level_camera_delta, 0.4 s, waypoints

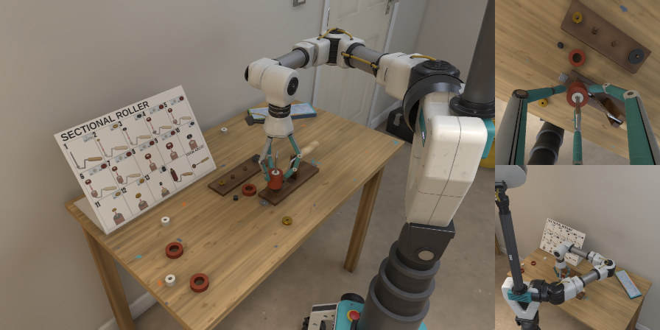R 89 684 888, 0 100 0, 68 0 74, 55, tips 0 -34 199, 29 17 199, -29 17 199. Base. Camera 1555, 0 59 80, 100 -1 0

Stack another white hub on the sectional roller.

R500460500499500500501t500500500i500500500m500500500 B500499500
